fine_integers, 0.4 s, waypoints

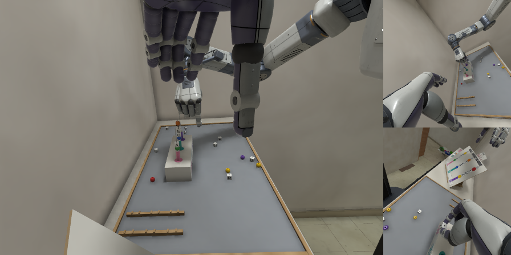R 491 -208 191, -9 -8 -99, 3 100 -9, 3, tips 15 33 124, 16 57 125, 7 45 63, -10 42 56, -22 42 51. L 479 151 363, 11 -23 -97, -40 88 -26, 96, tips 15 12 123, 21 -106 124, 4 -106 125, -13 -107 122, -28 -104 102. Base. Camera 493 349 408, 3 -92 -39, -100 -1 -7
49114,-20840,19133,-562,-30481,1291,268,1500,3341,12372,1613,5736,12545,678,4481,6254,-1041,4211,5597,-2195,4188,5082,47889,15076,36314,-6469,29900,-3867,9600,1503,1198,12309,2109,-10566,12423,397,-10619,12530,-1253,-10690,12154,-2813,-10439,10221,0,0,0

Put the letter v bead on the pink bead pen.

56213,-17724,21295,-197,-30580,1344,0,1574,4452,12113,1767,4638,12179,674,4431,6300,-1002,4167,5656,-2152,4195,5059,47916,15096,36357,-6470,29900,-3895,9600,1502,1196,12309,2111,-10564,12424,395,-10617,12530,-1256,-10692,12153,-2814,-10437,10222,-4,63,2
